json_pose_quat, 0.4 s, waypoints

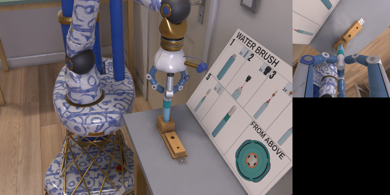R 410 259 136, 1 -3 -100, 36 -93 3, 21, tips 0 -20 132, 15 9 132, -16 8 132. Base. Camera 1104 88 633, -80 13 -58, 15 99 1
{"arm": {"position": [0.410, 0.259, 0.136], "rotation": [0.016, 0.983, 0.185, 0.004], "gripper": 0.021, "thumb": [0.000, -0.020, 0.132], "index": [0.015, 0.009, 0.132], "middle": [-0.016, 0.008, 0.132]}, "base": [0.000, 0.000, 0.000]}

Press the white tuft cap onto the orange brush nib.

{"arm": {"gripper": 0.045, "thumb": [0.000, -0.030, 0.132], "index": [0.026, 0.015, 0.132], "middle": [-0.026, 0.015, 0.132]}}
